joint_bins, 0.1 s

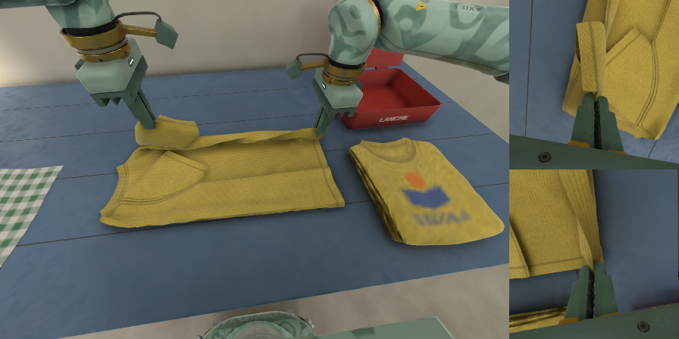R joints 120 44 -93 103 -119 112 -68, 556 -204 53, -1 0 -100, 100 1 -1, 4. L joints 135 36 -101 101 145 -109 8, 547 160 117, 1 0 -100, -100 -1 -1, 3. Torso joints 134. Base. Head -7 54. Camera 240 -9 353, 58 -7 -81, -12 -99 0

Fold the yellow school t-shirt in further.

127 130 128 131 128 128 130 4 128 131 128 138 125 131 132 11 128 128 128 128 128 128
